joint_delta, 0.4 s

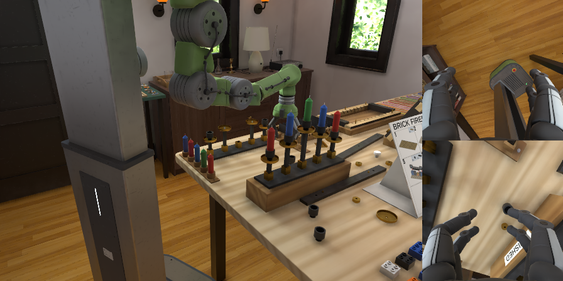R joints 11 -10 73 34 139 120 -146, 518 -286 109, 0 0 -100, 7 -100 0, 53, tips 18 -35 147, 18 35 146, -18 35 147, -18 -35 146. L joints 80 -45 66 91 58 -145 112, 129 464 128, 0 0 -100, 70 -71 0, 126, tips 18 74 147, 18 -74 147, -18 -74 147, -18 74 147. Torso joints 740. Base. Camera -593 -709 599, 75 53 -40, 57 -82 -2

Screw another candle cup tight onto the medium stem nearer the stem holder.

R556497457510524451520501i500501500r500500500 L499500500500499500500500 B500500500
